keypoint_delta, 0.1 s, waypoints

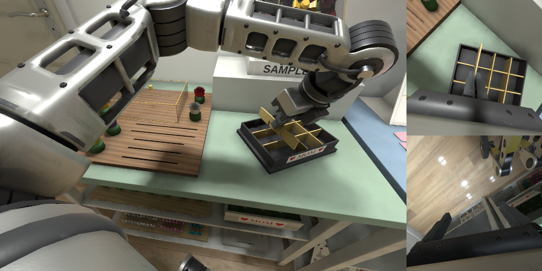R 401 252 -122, 0 100 0, -85 0 53, 110. L 190 259 329, -14 91 40, 94 0 34, 2. Base. Head 32 42. Camera 345, 0 68 74, 100 0 0

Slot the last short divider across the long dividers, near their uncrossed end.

R500500501 L500506500496501499504501502 B500500500 E499500
